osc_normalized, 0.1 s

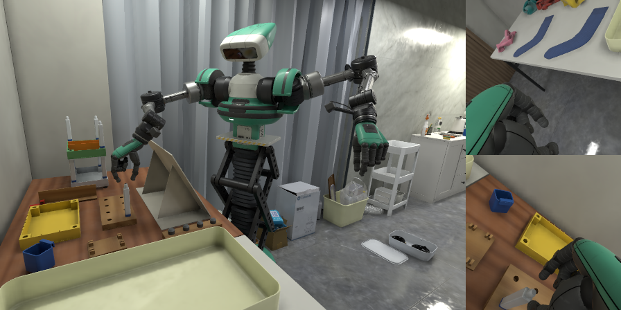R 591 -170 170, 1 0 -100, 85 -52 1, 18, tips 15 24 124, 16 70 125, 7 44 74, -10 40 66, -21 39 59. L 341 534 270, 0 -1 -100, -91 -40 0, 11, tips 15 -28 124, 16 -65 125, 6 -43 74, -10 -41 66, -21 -39 60. Base. Camera 1141 546 479, -85 -46 -25, -49 87 4

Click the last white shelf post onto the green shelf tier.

[0.006, -0.005, -0.040, 0.000, 0.000, 0.000, 0.63, 0.000, 0.000, 0.000, 0.000, 0.000, 0.000, 0.000, 0.000, 0.000, 0.000, 0.000, 0.000, 0.000, 0.000, 0.000, 0.000, 0.000, 0.000, 0.000, 0.000, 0.000, 0.76, 0.000, 0.000, 0.000, 0.000, 0.000, 0.000, 0.000, 0.000, 0.000, 0.000, 0.000, 0.000, 0.000, 0.000, 0.000, 0.000, 0.000, 0.000]
